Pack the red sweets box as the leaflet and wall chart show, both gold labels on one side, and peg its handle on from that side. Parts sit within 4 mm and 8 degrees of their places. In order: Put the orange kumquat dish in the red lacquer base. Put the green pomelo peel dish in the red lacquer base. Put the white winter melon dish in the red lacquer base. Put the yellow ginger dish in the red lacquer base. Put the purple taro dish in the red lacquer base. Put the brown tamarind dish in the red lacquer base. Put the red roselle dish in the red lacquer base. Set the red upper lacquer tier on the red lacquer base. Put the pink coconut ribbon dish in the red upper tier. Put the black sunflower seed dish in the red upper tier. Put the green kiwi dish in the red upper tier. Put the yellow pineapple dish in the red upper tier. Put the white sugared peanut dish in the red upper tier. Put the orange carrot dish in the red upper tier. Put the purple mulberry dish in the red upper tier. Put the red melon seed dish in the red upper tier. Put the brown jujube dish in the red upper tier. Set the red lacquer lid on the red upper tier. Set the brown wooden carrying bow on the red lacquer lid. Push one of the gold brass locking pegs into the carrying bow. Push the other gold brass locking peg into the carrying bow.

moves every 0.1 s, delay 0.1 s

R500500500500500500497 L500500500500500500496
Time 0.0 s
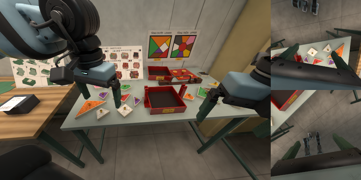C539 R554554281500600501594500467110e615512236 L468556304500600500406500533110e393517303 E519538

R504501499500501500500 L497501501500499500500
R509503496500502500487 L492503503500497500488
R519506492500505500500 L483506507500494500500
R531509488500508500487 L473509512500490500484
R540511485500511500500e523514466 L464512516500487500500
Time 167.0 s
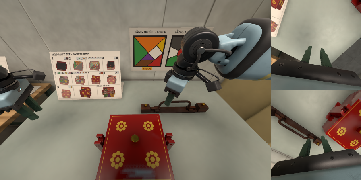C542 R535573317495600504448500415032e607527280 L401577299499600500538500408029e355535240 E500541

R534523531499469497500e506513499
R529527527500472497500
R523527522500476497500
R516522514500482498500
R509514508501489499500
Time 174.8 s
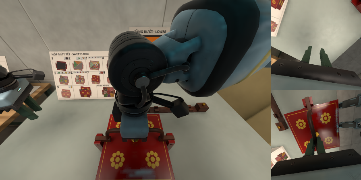C542 R496571280500600500500500400011e573511289 L401577299499600500538500408029e355535240 E500541

R500504500
hold
hold
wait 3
R500500500500500500518
hold
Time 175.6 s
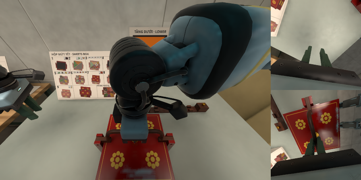C542 R496572280500600500500500400016e573512289 L401577299499600500538500408029e355535240 E500541

hold
hold
hold
hold
hold
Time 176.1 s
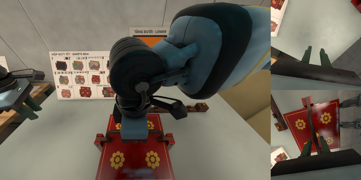C542 R496572280500600500500500400029e573512289 L401577299499600500538500408029e355535240 E500541

hold
hold
hold
hold
hold
R500493500500500501500 L507501502501501498500
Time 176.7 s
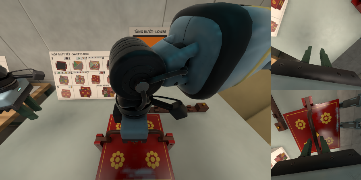C542 R496572280500600500500500400029e573512289 L401577299499600500538500408029e355535240 E500541

R502485501500499503500 L516502505502502496500
R510476506500499507500 L529504510503504493500
R520470511500499510500 L542505514503506489500
R533474518500499512500 L551506517504508487500
R541484522500498512500 L555506518505508486500e510496522
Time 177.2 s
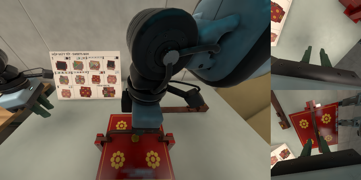C542 R502561284488599501502501400029e589513285 L416579304512599504532500405029e358534248 E500541

R545493524499498511500 L556506518504508485500e512497524
R547497525499499511500 L556506518504508484500e514502526
R547500525500499510500 L555506518503508484500e515503526
R548500524500499510500 L556505517503508484500
R547499524499499510500 L556505517503508484500
